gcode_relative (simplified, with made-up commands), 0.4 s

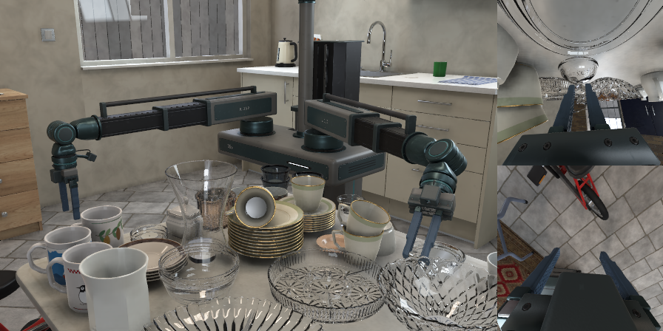R 793 -170 687, 0 0 -100, 0 -100 0, 80. L 476 758 793, 78 22 -59, -27 96 1, 20. Camera 1225 1165 1192, -62 -74 -27, -76 65 -1

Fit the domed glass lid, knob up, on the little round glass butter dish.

T1 G91 G1 X0.8 Y-0.7 Z5.4
T2 G91 G1 X0.5 Y0.2 Z3.7 A0.0 B0.2 C0.0 S11.7
